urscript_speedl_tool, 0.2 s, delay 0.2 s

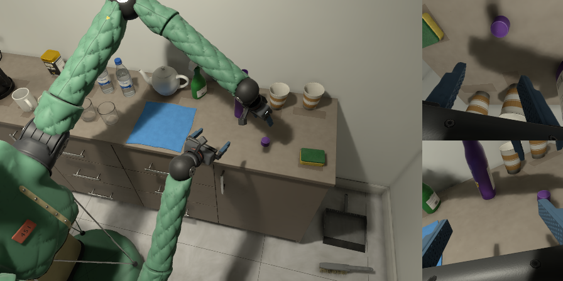R -40 941 703, 49 32 81, 85 5 -53, 110. L 156 954 800, 37 92 16, -65 13 74, 66. Camera 1123, -4 80 59, 100 5 0

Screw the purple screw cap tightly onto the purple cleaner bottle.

speedl(in_tool([-0.013, -0.003, 0.030, -0.01, 0.00, -0.01]), a=5) # right
rq_move(0) # right
speedl(in_tool([0.029, 0.007, 0.109, -0.10, 0.29, -0.60]), a=5) # left
rq_move(102) # left
